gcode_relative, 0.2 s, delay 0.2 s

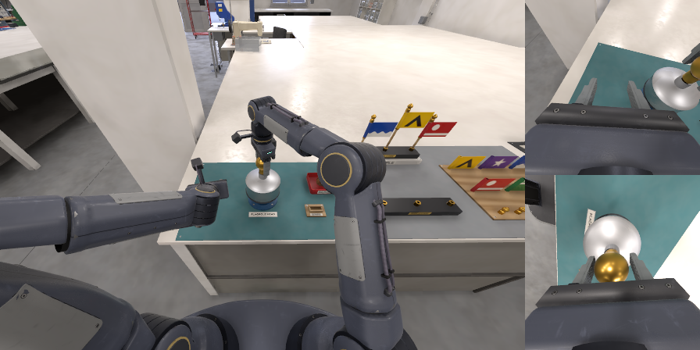R 571 0 192, 0 0 -100, 93 38 0, 63. L 474 172 202, 80 18 -57, 21 -98 0, 56. Base. Head 0 45. Camera 54 1 666, 71 0 -71, 0 -100 0

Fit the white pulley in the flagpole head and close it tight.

T1 G91 G1 X0.1 Y-0.7 Z0.1 A0.0 B0.0 C23.9 S62.6
